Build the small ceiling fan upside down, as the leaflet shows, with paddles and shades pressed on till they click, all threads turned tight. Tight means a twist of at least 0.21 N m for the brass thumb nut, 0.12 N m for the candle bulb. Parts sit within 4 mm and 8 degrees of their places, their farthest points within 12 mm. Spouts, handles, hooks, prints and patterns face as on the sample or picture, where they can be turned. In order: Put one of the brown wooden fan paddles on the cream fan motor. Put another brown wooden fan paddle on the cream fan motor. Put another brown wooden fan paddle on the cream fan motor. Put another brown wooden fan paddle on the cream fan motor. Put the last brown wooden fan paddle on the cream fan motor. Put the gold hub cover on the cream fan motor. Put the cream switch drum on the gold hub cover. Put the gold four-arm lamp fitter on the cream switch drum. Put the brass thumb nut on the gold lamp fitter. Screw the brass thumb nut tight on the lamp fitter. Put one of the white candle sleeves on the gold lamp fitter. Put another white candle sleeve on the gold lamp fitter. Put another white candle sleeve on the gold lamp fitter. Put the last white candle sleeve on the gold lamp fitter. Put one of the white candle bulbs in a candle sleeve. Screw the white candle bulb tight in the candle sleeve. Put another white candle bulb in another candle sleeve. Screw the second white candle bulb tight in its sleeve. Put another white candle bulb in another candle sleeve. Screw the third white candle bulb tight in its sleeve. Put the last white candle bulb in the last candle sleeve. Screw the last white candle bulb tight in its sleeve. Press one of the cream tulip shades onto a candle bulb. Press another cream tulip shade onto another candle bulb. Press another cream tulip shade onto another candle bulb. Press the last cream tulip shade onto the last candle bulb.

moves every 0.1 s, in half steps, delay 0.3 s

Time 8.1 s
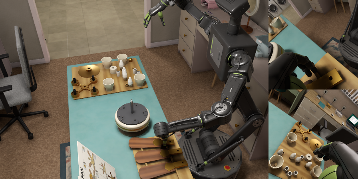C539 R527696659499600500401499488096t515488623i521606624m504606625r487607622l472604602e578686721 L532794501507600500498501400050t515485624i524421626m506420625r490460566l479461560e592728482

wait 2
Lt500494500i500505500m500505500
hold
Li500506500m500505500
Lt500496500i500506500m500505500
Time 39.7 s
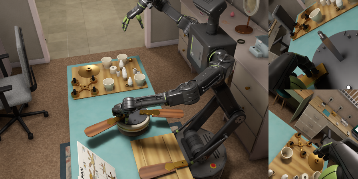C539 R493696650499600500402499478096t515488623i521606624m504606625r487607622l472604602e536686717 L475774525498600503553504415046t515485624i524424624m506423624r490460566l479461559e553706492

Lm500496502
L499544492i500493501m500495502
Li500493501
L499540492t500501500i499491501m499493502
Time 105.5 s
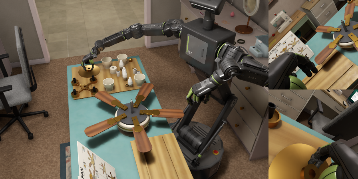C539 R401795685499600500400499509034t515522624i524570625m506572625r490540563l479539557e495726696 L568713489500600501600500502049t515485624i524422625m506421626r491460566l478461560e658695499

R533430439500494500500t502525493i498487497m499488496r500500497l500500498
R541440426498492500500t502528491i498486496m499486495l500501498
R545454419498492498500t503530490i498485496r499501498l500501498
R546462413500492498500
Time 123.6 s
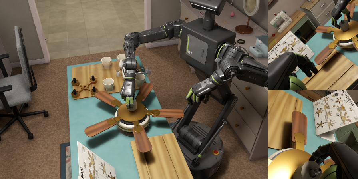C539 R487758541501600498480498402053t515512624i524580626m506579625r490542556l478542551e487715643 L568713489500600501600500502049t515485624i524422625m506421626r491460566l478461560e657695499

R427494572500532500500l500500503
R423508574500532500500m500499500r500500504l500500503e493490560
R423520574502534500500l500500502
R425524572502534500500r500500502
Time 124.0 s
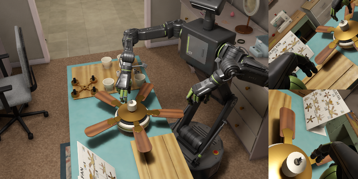C539 R479751550500600497467498406070t515505624i524589626m506589626r490540562l478540555e485713649 L568713489500600501600500502049t515485624i524422625m506421626r491460566l478461560e657695499

R427530574502532498500l500500501
R427530574500532498500l500500501
R425532572500532500500
R428534570500532500500l501499501e505502541
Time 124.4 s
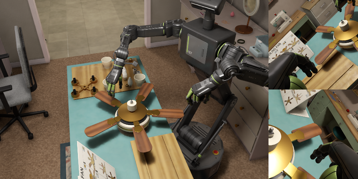C539 R463755566500600498444498417069t515505624i524589626m506589626r490540565l478540558e484713662 L568713489500600501600500502049t515485624i524422625m506421626r491460566l478461560e657695499

R425536572502534500500e506500537
R427536572502532500500e506502533
R427536572500532500500e507502531
R425536572500532500500
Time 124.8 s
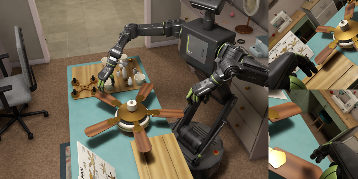C539 R447761582500600498425498433069t515505624i524589626m506589626r490540566l479539559e486715673 L568713489500600501600500503049t515485624i524422625m506421626r491460566l478461560e658695499

R427536572502532500500
R427536572502532500500
R427536572500532500500
R425534572500534500500
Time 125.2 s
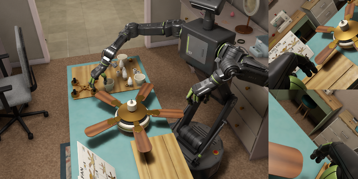C539 R432768598500600498411499453069t515505624i524589626m506589626r490540566l479539559e487716679 L568713489500600501600500502049t515485624i524422625m506421626r491460566l478461560e657695499

R425536572502534500500
R428536570502532500500e499500492
R430536569500530500500
R433530563500528502500
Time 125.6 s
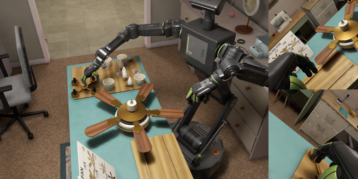C539 R417775614500600498403499477069t515505624i524589626m506589626r490540566l479539559e488719680 L568713489500600501600500502049t515485624i524422625m506421626r491460566l478461560e657695499

R448526549500522500500
R464520532502516500500
R480510516
hold
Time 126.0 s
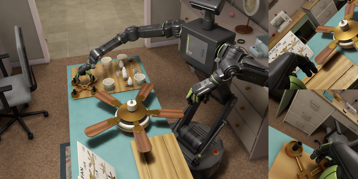C539 R403781629499600498400499499069t515505624i524589626m506589626r490540566l479539559e487721676 L568713489500600501600500502049t515485624i524422625m506421626r491460566l478461560e657695499

hold
hold
R494506499
hold
R494518499
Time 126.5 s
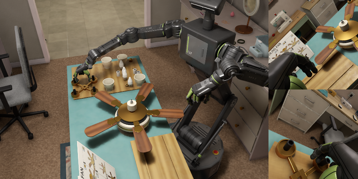C539 R400783632499600499400499504069t515505624i524589626m506589626r490540566l479539559e487722672 L568713489500600501600500502049t515485624i524422625m506421626r491460566l478461560e658695499

R494538499
R494556497498502500500
R494564497
R492560499
R494546499
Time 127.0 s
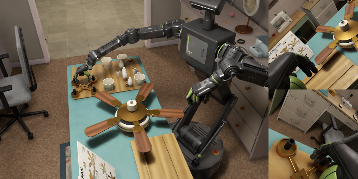C539 R400786632499600499400499504069t515505624i524589626m506589626r490540566l479539559e487724671 L568713489500600501600500502049t515485624i524422625m506421626r491460566l478461560e657695499

R494530499
hold
R494508499
R494506499
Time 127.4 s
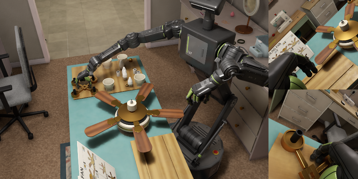C539 R400798631499600499400499505069t515505624i524589626m506589626r490540566l479539559e488730666 L568713489500600501600500502049t515485624i524422625m506421626r491460566l478461560e657695499

hold
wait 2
R490508499
hold
R492508499
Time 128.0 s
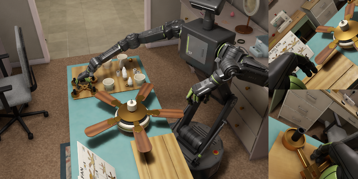C539 R400798631499600499400499505069t515505624i524589626m506589625r490540566l479539559e488730666 L568713489500600501600500503049t515485624i524422625m506421626r491460566l478461560e657695499

Rm500501500
hold
Rt500505500i500497500m500495500
hold
Ri500496500
Rt500505500i500496500m500495500
Ri500496500m500495500
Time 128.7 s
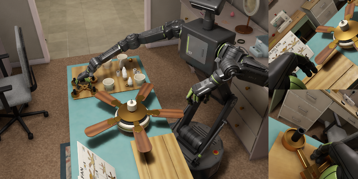C539 R399798631499600499400499505065t515506624i524587626m506587625r490540566l479539559e488730665 L568713489500600501600500502049t515485624i524422625m506421626r491460566l478461560e657695499

Rt500505500i500496500m500495500
Ri500495500m500495500
Rt500504500i500495500m500495500
Rt500504500i500495500m500495500
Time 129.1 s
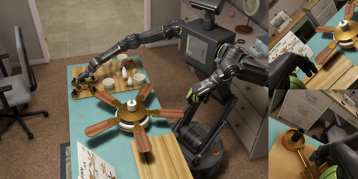C539 R399798631499600498400499505057t515510624i524582626m506582625r490540566l479539559e488730665 L568713489500600501600500502049t515485624i524422625m506421626r491460566l478461560e657695499

Rt500505500i500494500m500495500
Ri500494500m500495500
Rt501500500i500494500m500495500
Ri500493500m500499500
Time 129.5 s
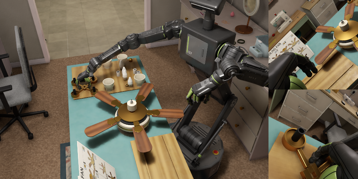C539 R400798631499600498400499505051t515512624i524577626m506578625r490540566l479539559e488730665 L568713489500600501600500502049t515485624i524422625m506421626r491460566l478461560e657695499

Rt501502500i500498500
Rt501520497i499491498m500492498r500500499l500500499
Rt503538490i498483494m500483494r500500497l500500497
R494504499t505545483i497476491m499478491l501500497
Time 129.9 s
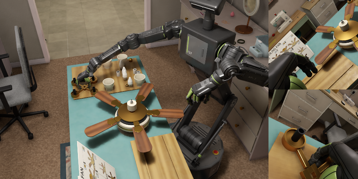C539 R399798631499600498400499505046t515512624i524571626m506576626r490540566l479539559e488730665 L568713489500600501600500502049t515485624i524422625m506421626r491460566l478461560e657695499

R496482500t506543484r500500497
R499454494500498500500t506544483i496475491m499476491r500500497l501501498
R513430477500492500500i496475492l500500498e494452552
R533418459500484500500r500500497l500500498
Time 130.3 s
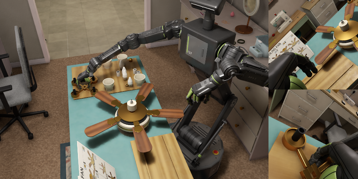C539 R400798631499600499400500504037t514519624i524569625m506573625r490540563l479539557e488730665 L568713489500600501600500502049t515485624i524422625m506421626r491460566l478461560e657695499

R548422445500480500500m499478491l500500498
R557432438500476498500t506545482r500500497l500501498
R560442434500474498500
R562448433500474498500
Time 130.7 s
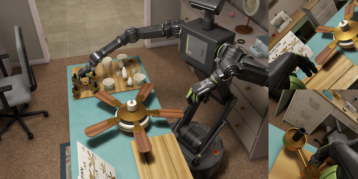C539 R405783625499600499400499497037t514518624i523569625m506572625r491540560l479539554e487723673 L568713489500600501600500502049t515485624i524422625m506421626r491460566l478461560e658695499

R562450431500474500500r499501499l500501499
R565452427498474500500e496474500
R564454429498474498500
R564456429500472498500i498475491r500501499l500501499
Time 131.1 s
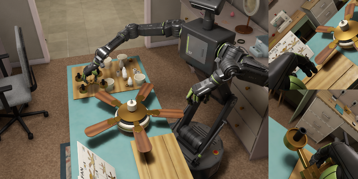C539 R421769609499600499403499475037t514519624i523569626m505572625r490540557l479540552e487717679 L567713489500600501600500502049t515485624i524422625m506421626r491460566l478461560e658695499

R567458427500472498500
R567460425500474500500
R566460429500474500500t505545482r500502499
R569460427500472498500e494482465
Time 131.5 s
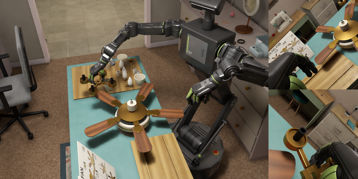C539 R437759593500600499410499456037t514519624i523569626m505572625r490542556l478542551e486713676 L568713489500600501600500502049t515485624i524422625m506421626r491460566l478461560e658695499

R566460429500472498500e493476455
R567462427500472500500e495478455
R567464427498474500500e496478447
R569464427500474498500
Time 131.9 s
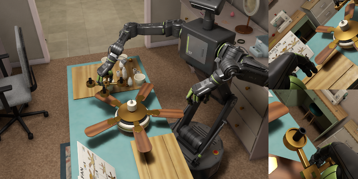C539 R452750577500600499421499439037t514519624i523569626m505572625r490543556l478542551e485710668 L568713489500600501600500502049t515485624i524422625m506421626r491460566l478461560e658695499

R569468427500472498500
R569470427500472500500
R569474425500472500500
R569482425498472500500
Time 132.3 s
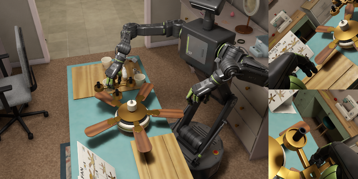C539 R466744563500600500433500426037t514518624i523569626m505572625r490543556l478542551e484708660 L568713489500600501600500502049t515485624i524422625m506421626r491460566l478461560e657695499

R566504431498474500500e514494433
R555524440500478498500e515504439
R532536463500486500500e510510461
R507538489e503510488
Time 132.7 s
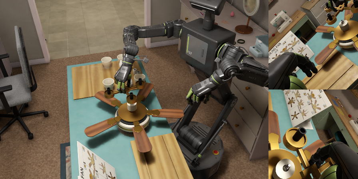C539 R481739547500600499450499413037t514519624i523569626m505572625r490543556l478542551e485706646 L568713489500600501600500502049t515485624i524422625m506421626r491460566l478461560e657695499

R498526502 Le510506503
hold
hold
R496504502500500498500
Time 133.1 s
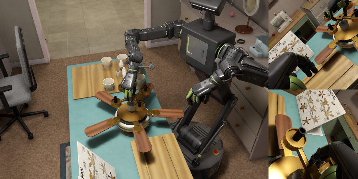C539 R488747541500600500458500409037t514518624i523569626m505572625r490543556l478542551e487709639 L568714489500600501600500502049t515485624i524422625m506421626r491460566l478461560e657695499

R496500500
R496500500500500500500
hold
R500504500500496500500
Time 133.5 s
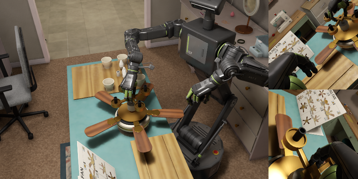C539 R488747540500600499458499409037t514519624i523569626m505572625r490543556l478542551e487708639 L568714489500600501600500502049t515485624i524422625m506421626r491460566l478461560e657695499

R500510500500492500500
R500520500
R498526500
R498524502
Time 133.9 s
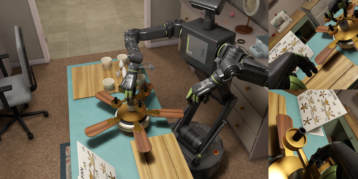C539 R488747540500600499459499409037t514519624i523569626m505572625r490543556l478542551e487708639 L568713489500600501600500503049t515485624i524422625m506421626r491460566l478461560e657695499

R498516502
R496512500
R498514500
R498514500
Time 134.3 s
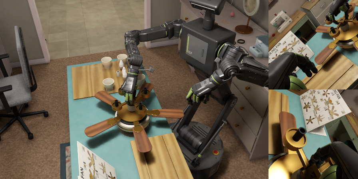C539 R488752540500600499461499408037t514519624i523569626m505572625r490543556l478542551e487711640 L568713489500600501600500502049t515485624i524422625m506421626r491460566l478461560e657695499

R498512502
hold
R496502502
Rt504544482m500478492
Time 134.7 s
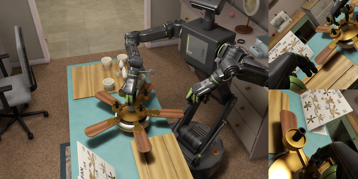C539 R488755540500600499461499408037t514519624i523569626m505572625r490543556l478542551e487713640 L568713489500600501600500502049t515485624i524422625m506421626r491460566l478461560e657695499

hold
hold
hold
R498500500
hold
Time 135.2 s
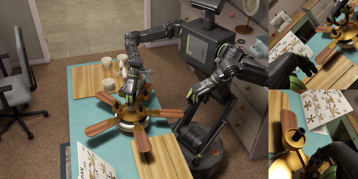C539 R488755540500600499461499408037t513519624i524569626m506573625r490543556l478542551e487713640 L568713489500600501600500502049t515485624i524422625m506421626r491460566l478461560e657695499

hold
R498500502500504500500
R498500500500506500500
R498500500t507544483m499477491
R498500500500502500500
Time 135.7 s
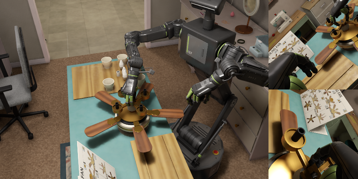C539 R488755540500600499460499408037t512519624i524569626m506573625r490543556l478542551e487713640 L568713489500600501600500502049t515485624i524422625m506421626r491460566l478461560e657695499

hold
hold
hold
hold
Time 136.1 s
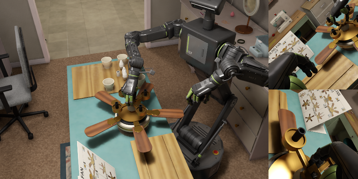C539 R489755540500600499458499409037t513519624i524569626m506573625r490543556l478542551e487713639 L568713489500600501600500502049t515485624i524422625m506421626r491460566l478461560e657695499

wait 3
Rt504524494i499487496m500488496
R498500502t501500500i500499500m500499500
R498498502t500498500i500502500m500502500
R500494502t500496500i500504500m500504500
R500478502t501492499i500511499m500510499r500499502l500499501
R498462502t502488499i499517499m500515499r500496504l501497503
R496444500t502493500i500512500m500510500r500499505l500499504
R496432500t501498501i500504500m500501500r500499503l500499503
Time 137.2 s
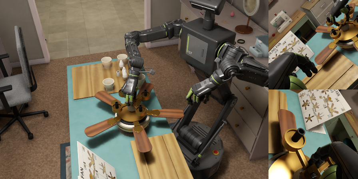C539 R489753540500600499458499409046t513515624i524573626m506577626r490543556l478542551e487712639 L568713489500600501600500502049t515485624i524422625m506421626r491460566l478461560e657695499

R496442500t501502501r500501505l500501504
R496462502l501499504
R496482502i500499500l501499504
Rr500500502
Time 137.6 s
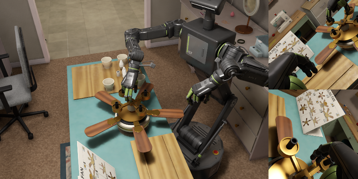C539 R489742540500600499458499409067t514506624i524587625m506588625r490541560l478540555e487707639 L568713489500600501600500502049t515485624i524422625m506421626r491460566l478461560e657695499

hold
Rr500499501
hold
hold
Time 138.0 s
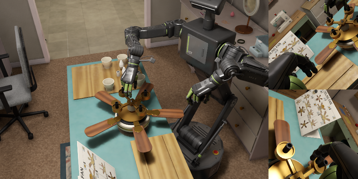C539 R489736541500600499458499409063t515508625i524585625m506586625r490541566l479539560e487704638 L568713489500600501600500502049t515485624i524422625m506421626r491460566l478461560e657695499

B501502498
B502508493
B504518485
B506527476
B508535469
B510542464
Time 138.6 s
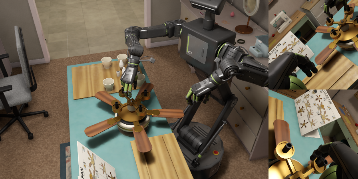C539 R488736541500600499457499410063t515508625i524585625m506586625r490540566l479539560e489704637 L566713488500600500600500501049t515485624i524422625m506421626r491460566l478461560e656695494

B513547460
B514550456
B515553452
B515554452
